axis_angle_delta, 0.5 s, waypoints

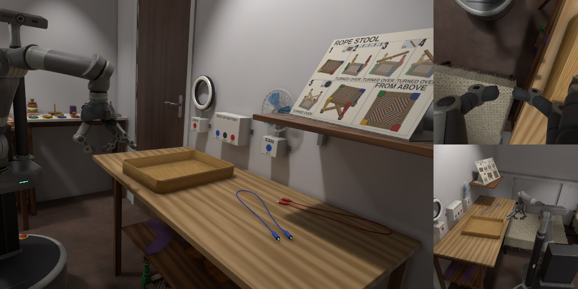R 592 213 163, 0 0 -100, 0 100 0, 22, tips 0 -24 158, 30 122 160, 0 21 160, -30 122 160. Base. Camera 1542 -271 439, -63 74 -22, 75 66 8

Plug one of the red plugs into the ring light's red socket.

position: -0.1 0.1 0.0; rotation: -0.01 -1.00 -0.07 0.1; gripper: 2.1; thumb: 0.0 0.0 0.0; index: 0.0 0.4 -0.4; middle: 0.0 0.0 0.0; ring: 0.0 0.4 -0.4
base: 11.3 -0.4 -4.7
